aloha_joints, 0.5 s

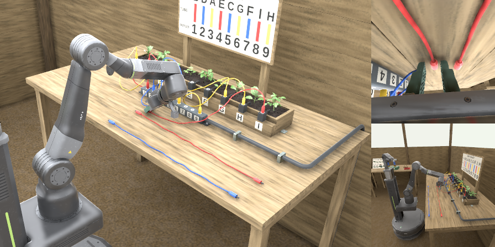R joints 9 30 76 45 84 74, 542 36 18, 2 70 -71, -100 2 0, 23. Torso joints 187. Base. Camera -504 -1163 866, 63 59 -50, 70 -71 4
[0.153, 0.518, 1.323, 0.778, 1.470, 1.285, 0.21, 0.187, 0.000, 0.000, 0.000]

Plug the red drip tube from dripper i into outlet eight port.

[0.154, 0.515, 1.320, 0.777, 1.475, 1.283, 0.00, 0.187, 0.000, 0.000, 0.000]
